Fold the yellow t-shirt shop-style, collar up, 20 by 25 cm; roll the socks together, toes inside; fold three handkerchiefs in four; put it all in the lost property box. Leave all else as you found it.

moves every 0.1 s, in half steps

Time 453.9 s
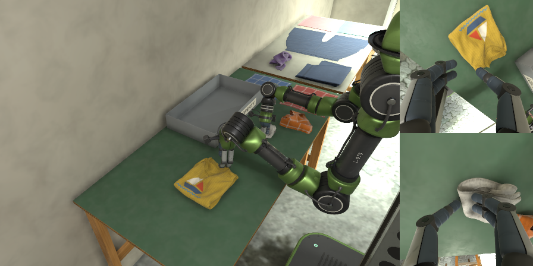C538 R568745555505599513534487593020t500481645i512518647m488518646e640679512 L510695460486599510486488598035t500527646i512474646m488475647e590684408

Ri500501500
Rt500505500i500495500m500496500
hold
Rt500505500m500496500
Rt500505500i500495500m500495500
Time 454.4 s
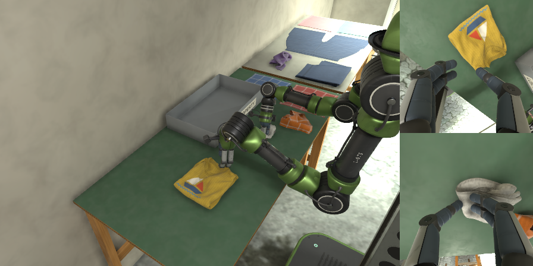C538 R568745555505599513534487593012t500485646i512514647m488515646e640679512 L510695460486599510486488598035t500527646i512474646m488475647e590684408

Rt500505500i500495500
Rt500505500i500495500m500495500
Rt500506500i500494500m500495500
Rt500506500i500494500m500494500
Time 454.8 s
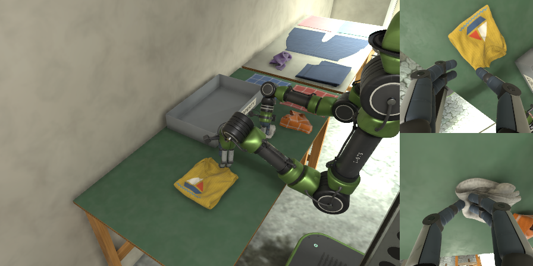C538 R568745555505599513534486593005t500490646i512512648m488512647e640679512 L510695460486599510486488598035t500527646i512474646m488475647e590684408

Rt500506499i500493499
Rt500507499i500495499m500493499
Rt500502499i500497499m500492499
Rt500505498i500494498m500495498
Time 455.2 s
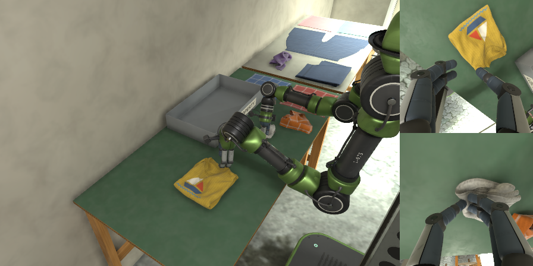C538 R568744555505599513534486593001t500492647i512510648m488509648e640679512 L510695460486599510486488598035t500527646i512474646m488475647e590684408

Rt500510495i500490496m500492496
Rt500514494i500487495m500490495
R504504499t500513494
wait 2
R504504499
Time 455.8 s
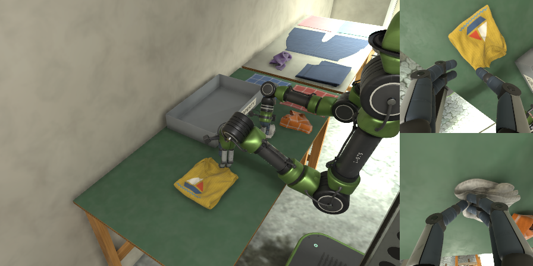C538 R568745556505599513534487593000t500494645i512509647m488508647e640679512 L510695460486599510486488598035t500527646i512474646m488475647e590684408

hold
R504504501
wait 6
R504492501498506500500
R507480505494512503500
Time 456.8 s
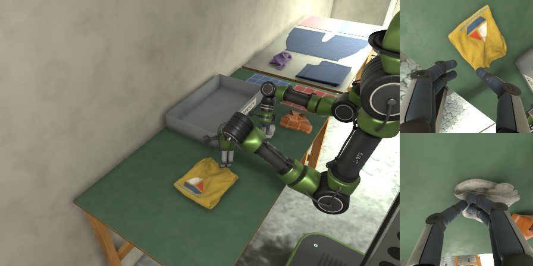C538 R568744556505599512534487593000t500494645i512508647m488508647e640679512 L510695460486599510486488598035t500527646i512474646m488475647e590684408

R507472509492518503500
R507468511492520503500
R508470513491520505500
R510474517489522506500
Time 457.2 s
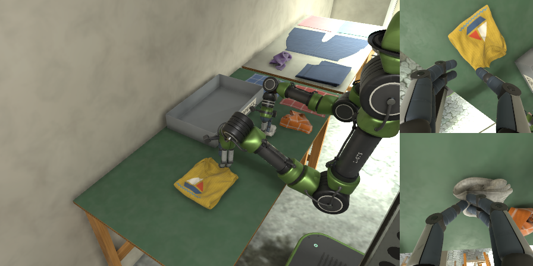C538 R569741557504600508543491590000t500494645i512508647m488508647e641679513 L510695460486599510486488598035t500527646i512474646m488475647e590684408

R513478521487524508500
R513482523487524508500
R510488517
hold
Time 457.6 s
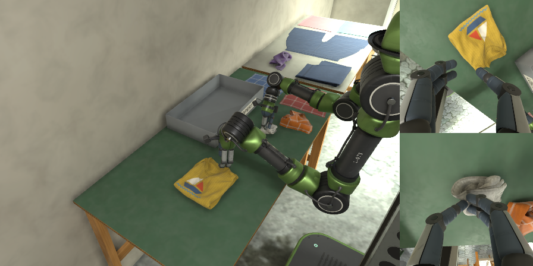C538 R571737561500600500555499583000t500494645i512508647m488508647e642679515 L510695460486599510486488598035t500527646i512474646m488475647e590684408

hold
R502498500500502500500
R502498500
hold
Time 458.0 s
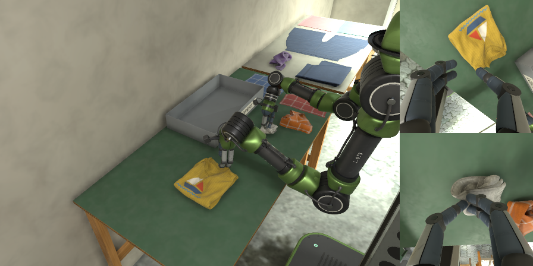C538 R571737561500600500556500583000t500494645i512508647m488508647e642679515 L510695460486599510486488598035t500527646i512474646m488475647e590684408

hold
hold
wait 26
R499502490501500504500 L514510532506510497500
R498506482499500508500 L529522565513518494500
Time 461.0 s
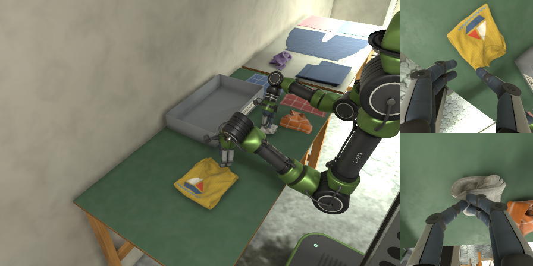C538 R571737561499600500557500582000t500494645i512508647m488508647e643679515 L511696462487599512488487598035t500527646i512474646m488475647e590684408

R495510474500500512500 L540534594519526493500
R494510471500500514500 L546536603521528493500
R494510469500500514500 L546536605521530493500
R494508467498500514500 L546536605521530491500
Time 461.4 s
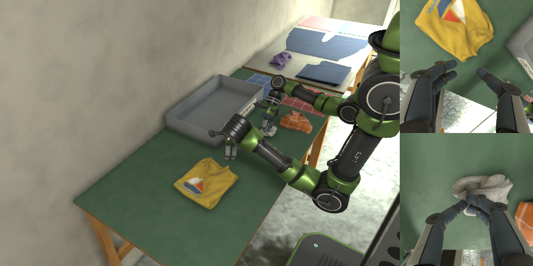C538 R569739556492600500556505582000t500494645i512508647m488508647e646680511 L518702479494597524503477597035t500527646i512474646m488475647e591684409

R491504465498500514500 L546536603523528491500
R491504463500498516500 L544536603523528491500
R491502463500498516500 L546536603523528491500
R493502461500500516500 L546536605521528491500
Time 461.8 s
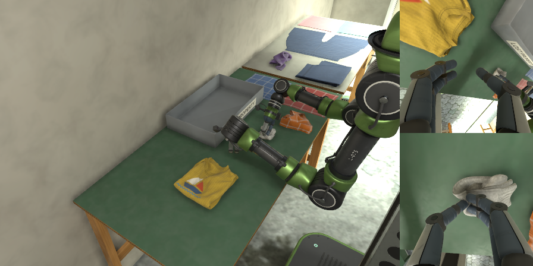C538 R568740551485599499555509583000t500494645i512508647m488508647e649682507 L524707494502594534515466593035t500527646i512474646m488475647e589684411

R491500461500500516500 L546536605521528491500
R492502457500500516500 L544536605521528491500
R490500457500500516500 L544538603523528491500
R490502455500500516500 L544536603523528491500
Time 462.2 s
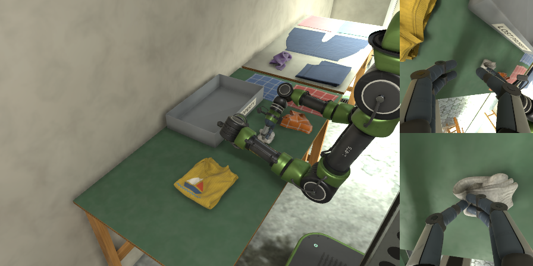C538 R566740544475597499554514583000t500494645i512508647m488507647e654683503 L533714514515589544528454584035t500527646i512474646m488475647e585682417

R490500453500500516500 L544536603523528491500
R490500453500500518500 L544536605523528493500
R490500451500500516500 L544536605521528493500
R490500451500500516500 L544536605521528491500
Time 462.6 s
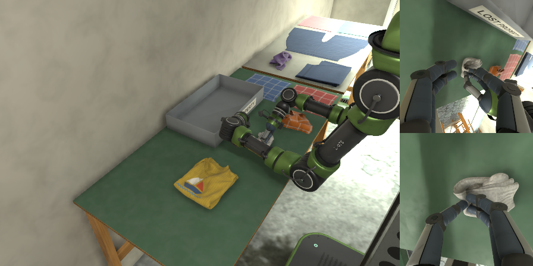C538 R563740536466594500553519583000t500494645i512508647m488507647e659684498 L540720531527582551538443572035t500527646i512474646m488475647e579679426

R487500447500500516500 L544536605521528491500
R487500449500500516500 L543534599521526491500
R491500463 L531524571515520494500
R497498478 L519512536
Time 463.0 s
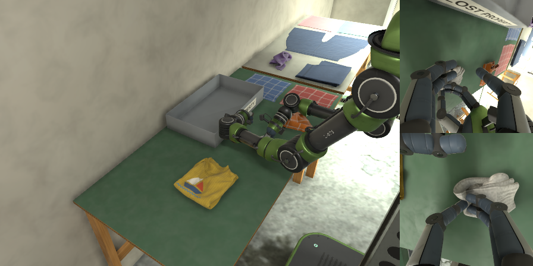C538 R561740529459591500551523583000t500494645i512508647m488507647e663685494 L547725547538575555545434560035t500527646i512474646m488475647e571672439

L507502511504504499500
hold
hold
hold
hold
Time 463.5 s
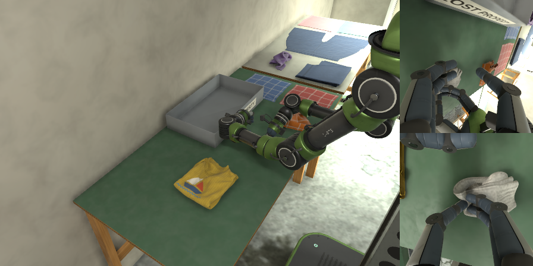C538 R561740529459591500551523583000t500494645i512508647m488507647e664685494 L547725547538574555545433559035t500527646i512474646m488475647e570671441

L502500498
L500500498
hold
L500500498
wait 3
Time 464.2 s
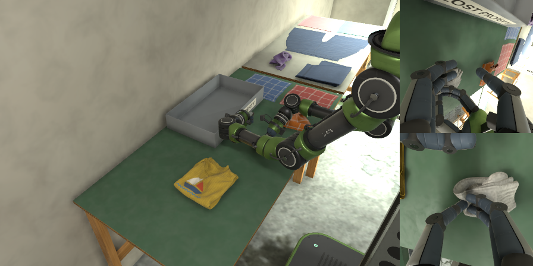C538 R561740529459591500551523583000t500494645i512508647m488507647e664685494 L547726547538574555545433559035t500527646i512474646m488475647e570671441

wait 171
R502498500499498504500 L515508508
R502494502497498506500 L531518518
R504494503495496507500 L540528525
R505492505495496507500 L542530525
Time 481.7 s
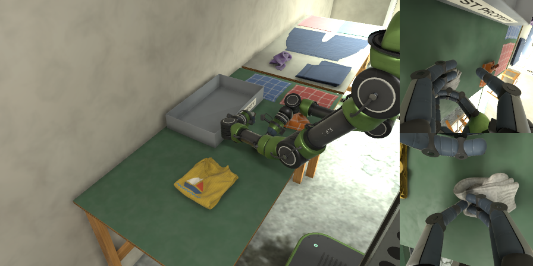C538 R561740529457590498550525583000t500494645i512508647m488507647e664685494 L550728550538574555545433559035t500527646i512474646m488475647e570671443

R504492503493496507500 L535530520
R504492503493496507500 L530530512500498500500
R504492503493496507500 L525530505
R504492503493496507500 L522530497
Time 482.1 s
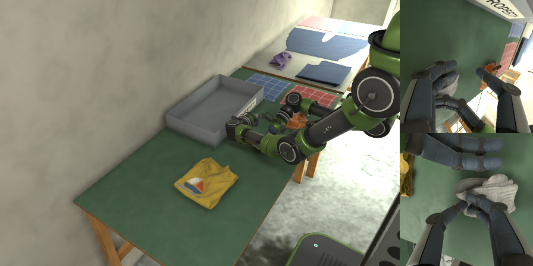C538 R562738530454588494547531583000t500494645i512508647m488507647e663685494 L555733552538574555545433560035t500527646i512474646m488475647e571670445

L517530494
L515528494
R502498498500500502500 L511526494
L507522495
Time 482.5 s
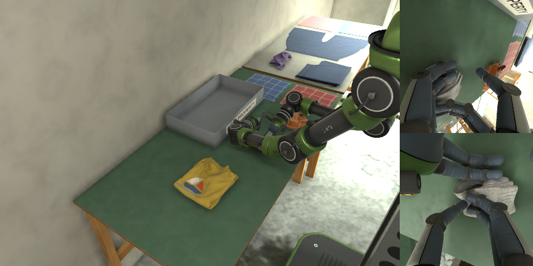C538 R562738530452587491545533583000t500494645i512508647m488507647e663685494 L558738552538574555545433560035t500527646i512474646m488475647e572669446

R502500498 L505520493
L503514496
L503508496
hold
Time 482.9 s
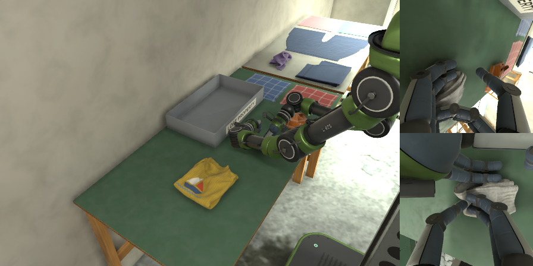C538 R562738530451587492545533583000t500494645i512508647m488507647e663685494 L558741551538574555545433560035t500527646i512474646m488475647e571669447

L502500498
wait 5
L502496498
hold
hold
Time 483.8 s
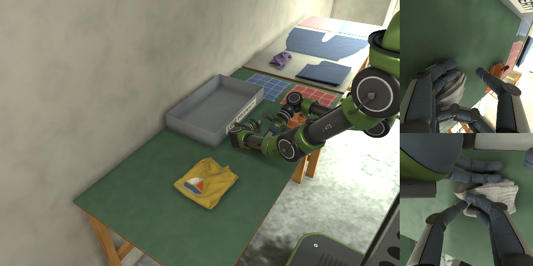C538 R562738530451587492545533583000t500494645i512508647m488507647e663685494 L558741551538574555545433560035t500527646i512474646m488475647e571669447

hold
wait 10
L501502496
L503504496
hold
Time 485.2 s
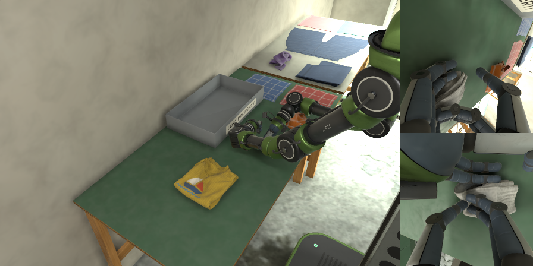C538 R562738530451587492545533583000t500494645i512508647m488507647e663685494 L559742551538574555545433560035t500527646i512474646m488475647e571669447

hold
Lm500499500
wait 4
Lm500498499
hold
hold
L502502498
L502504498m500499501
hold
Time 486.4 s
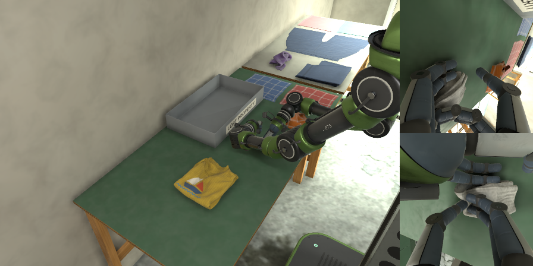C538 R562738530451587492545533583000t500494645i512508647m488507647e663685494 L559742551538574555545433560035t500527646i512474646m488475646e571668448

R502498500
R502496504498498500500
R506494511496498502500 Lm500497501
R508494515495498505500
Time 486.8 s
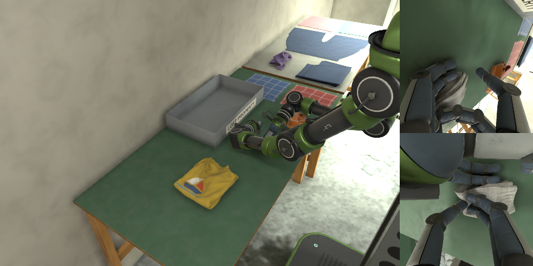C538 R562738531451587491544534583000t500494645i512508647m488507647e663685495 L559743551538575555545433560034t500527646i512474646m488476646e571668448

R510496517495498505500
R512496519493498505500 Lm500496502
R511496519493496505500
R512496519493496505500
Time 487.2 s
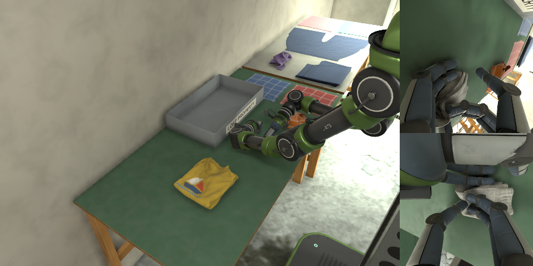C538 R564737534449585487542538582000t500494645i512508647m488507647e662684496 L559743551538575555545433560035t500527646i512474646m488476647e571668448

R512498519495498505500 Lm500495501
R512500519495498505500
R512502519493498505500
R512502519493498505500
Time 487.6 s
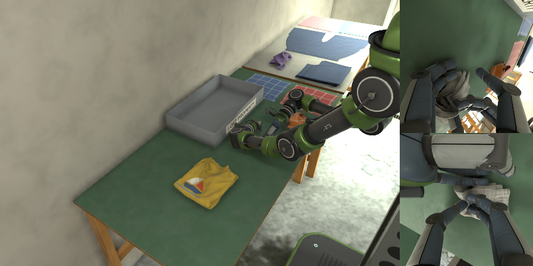C538 R566737537447583483540543581000t500494645i512508647m488507647e661684498 L559742551538575555545433560035t500527646i512474646m488476647e571668448

R512502519493498505500 Lm500494501
hold
R505500507
hold
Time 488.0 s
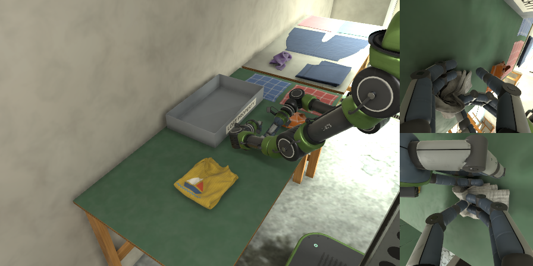C538 R567737539445581479538546580000t500494645i512508647m488507647e659684500 L559742551538575555545433560035t500527646i512474646m488475647e571668448

Lm500494501
hold
hold
hold
Lm500493501
R502498498
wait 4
Lm500493502
hold
hold
R504500503498500502500
R507502509497500504500
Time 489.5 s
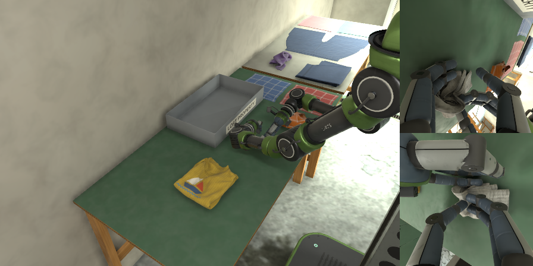C538 R568737539445581479538546580000t500494645i512508647m488507647e659684500 L559742551538575555545433560035t500527646i512474646m488475647e571668448

R510504515495500505500
R512506517495498505500
R512506519495498505500
R512504519495498505500
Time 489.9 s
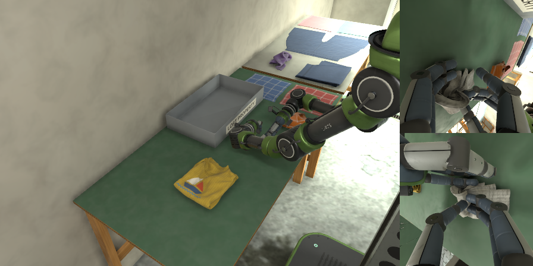C538 R569738542443578477536550579000t500494645i512508647m488507646e658684502 L559742551538575555545433560035t500527646i512474646m488475647e571668448

R512504519494500503500
R512504517494500503500
R509502511496500502500
hold
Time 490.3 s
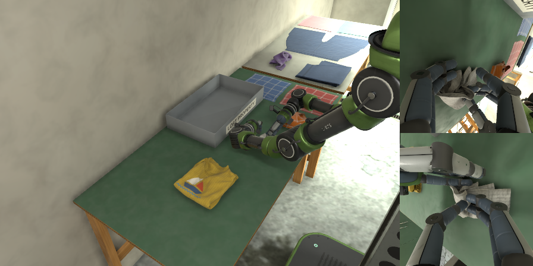C538 R571739545441577474535553577000t500494646i512508647m488507646e657683504 L559742551538575555545433560035t500527646i512474646m488475647e571668448

Lm500492501
hold
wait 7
R498504498504500487500
R496506499509500475500
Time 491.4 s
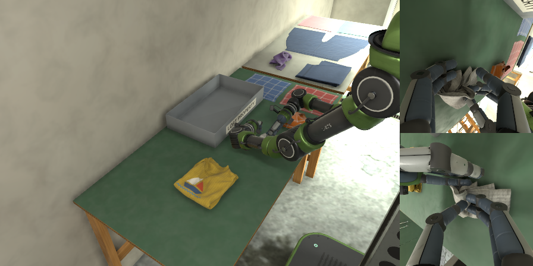C538 R571739545441576474535553577000t500494646i512508647m488507646e657683504 L559742551538575555545433560035t500527646i512474646m488475646e571668448

R494508497513500464500
R494508497515500460500
R494510497517500459500 L498498498
R494510497515498460500 L490492501
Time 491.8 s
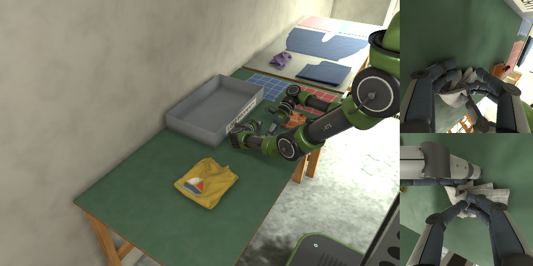C538 R571741545459589480545538581000t500494645i512508647m488507647e655683505 L559742551538575555545433560035t500527646i512474646m488474646e571668448

R496508497513496460500 L474476503
R494504497509492462500 L458456501
R496502499505490463500 L444438489m500499501
R496502497504490467500 L440430475m500505499
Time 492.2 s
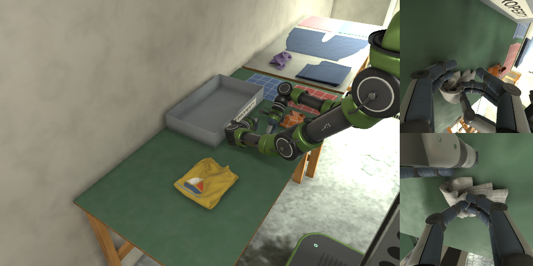C538 R570742545477596484549525584000t500494645i512508647m488507647e650682507 L554738552538574555545433560039t500527646i512474646m488468648e569668447

R498502496503494475500 L454446474m500506499
L475468481m500505499
hold
R504504499 Lm500502500
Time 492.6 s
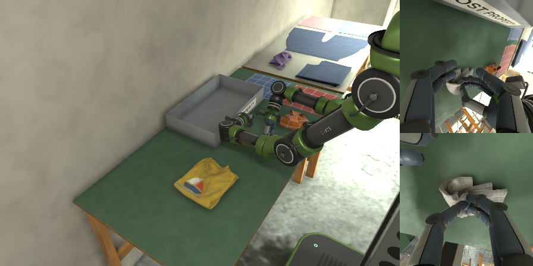C538 R570742545491598485549517586000t500494645i512508647m488507647e647681510 L547730549538574555545433560036t500527646i512474646m488473647e568669444

hold
hold
hold
hold
R504504498502498498500t500510495i500490496m500492497 L484478486
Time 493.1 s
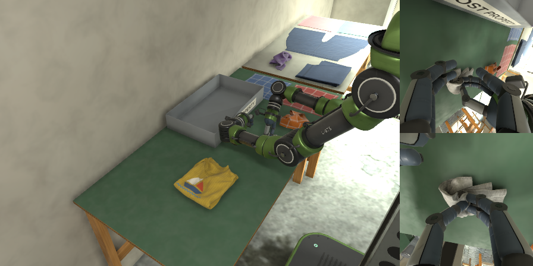C538 R570742545491599485549517586000t500494645i512508647m488507647e647681510 L547730549538574555545433560035t500527646i512474646m488475647e568669444

R504504499504498498500t500500498i500500498m500501499 L466460472
R504504501t500484500i500513499m500514500 L452444460
R506504503502500500500t500476500i500521499m500521500 L450442454
R506504503498500502500t500475501i500521500m500520500 L453446452
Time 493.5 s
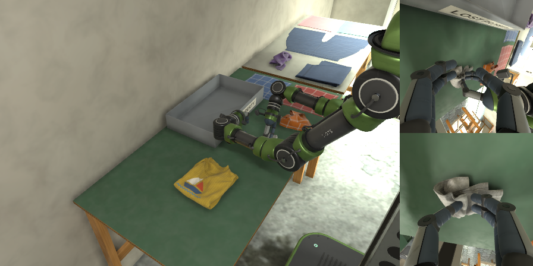C538 R570742546492599487548515586023t500480645i512520646m488520646e647681510 L540722543537574555545433560035t500527646i512474646m488475647e568671440

R507504505496500502500t500479500i500513500m500513500 L457452449
R507504505492500503500t500486500 L459456447
R505504507492500503500t500491500 L461458445
R505504507493500505500t500496500m500499500 L464462442
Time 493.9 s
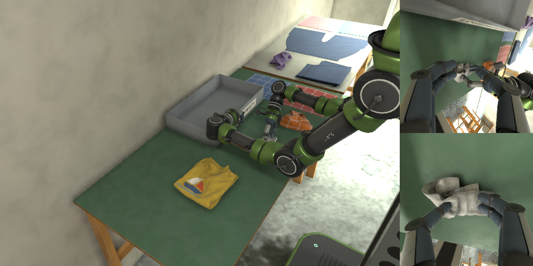C538 R571743547490598483548519586049t500463645i512529646m488529646e646681511 L533715535537574555545433560035t500527646i512474646m488475647e567673435

R505504507495500505500t500506500i500496500m500496500 L466464442
R505502505t500513499i500493499m500493499 L468466442
R505502505496500502500t500514498i500492498m500492498 L468468440
R507502505498500500500t500512498i500493498m500493498 L470472437
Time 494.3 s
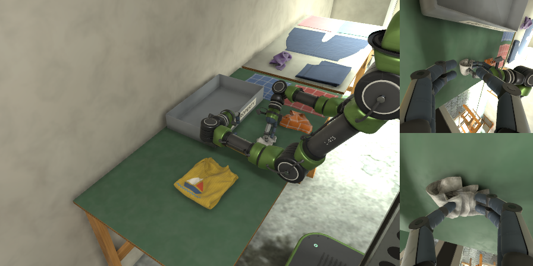C538 R572744548488597481548523585032t500474644i512523645m488522645e646680512 L527710525537574555545433560035t500527646i512474646m488475647e566674431

R507502507500500500500t500506499i500496499m500496499 L472474437
Rt500502501i500498501m500498501 L476476437
R505500505504500498500t500500501i500500501m500500501 L477476434
Rt500499501m500501501 L481480432
